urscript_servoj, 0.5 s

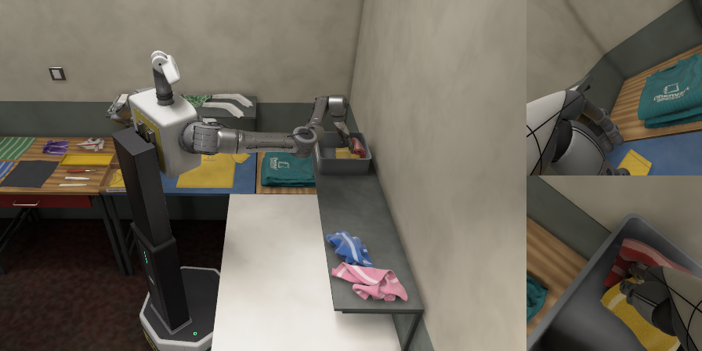R joints 68 43 -54 67 68 -93 74, 765 -283 397, -37 31 -88, 67 -57 -48, 40, tips 30 105 101, 29 155 104, 4 166 109, -19 156 105. L joints -8 61 -33 130 -1 -47 59, 481 325 258, 25 -4 -97, -95 16 -25, 28, tips 15 -29 134, 25 -73 136, 6 -73 135, -11 -73 131. Torso joints 946. Base. Camera -578 -1371 1485, 51 61 -61, 77 -64 0
servoj([1.1905, 0.7450, -0.9459, 1.1733, 1.1802, -1.6216, 1.2928]) # right
rq_move(157) # right
set_thumb([0.030, 0.105, 0.101]) # right
set_index([0.029, 0.155, 0.104]) # right
set_middle([0.004, 0.166, 0.109]) # right
set_ring([-0.019, 0.156, 0.105]) # right
servoj([-0.1313, 1.0621, -0.5749, 2.2702, -0.0201, -0.8119, 1.0275]) # left
rq_move(186) # left
set_thumb([0.015, -0.029, 0.134]) # left
set_index([0.025, -0.073, 0.136]) # left
set_middle([0.006, -0.073, 0.135]) # left
set_ring([-0.011, -0.073, 0.131]) # left
set_torso([0.946])
set_base([0.000, 0.000, 0.0000])

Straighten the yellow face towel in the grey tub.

servoj([1.1735, 0.7548, -0.9344, 1.2175, 1.1936, -1.6360, 1.3153]) # right
rq_move(158) # right
set_thumb([0.030, 0.104, 0.101]) # right
set_middle([0.007, 0.165, 0.109]) # right
set_ring([-0.019, 0.156, 0.106]) # right
servoj([-0.1311, 1.0627, -0.5749, 2.2712, -0.0199, -0.8129, 1.0275]) # left
set_index([0.025, -0.073, 0.135]) # left
set_ring([-0.011, -0.072, 0.131]) # left
set_base([0.000, 0.000, 0.0004])
